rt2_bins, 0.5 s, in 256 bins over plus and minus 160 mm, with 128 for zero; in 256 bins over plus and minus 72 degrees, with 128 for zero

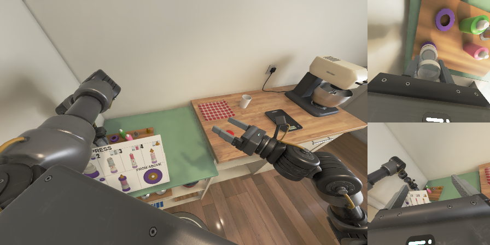R 444 -13 1288, 42 90 -7, 84 -42 -34, 110. L 348 644 964, 0 0 -100, 58 -81 0, 45. Camera 125 27 1614, 63 23 -74, 34 -94 0

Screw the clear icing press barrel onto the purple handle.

0 128 128 128 128 128 128 0 128 128 126 128 128 35 175
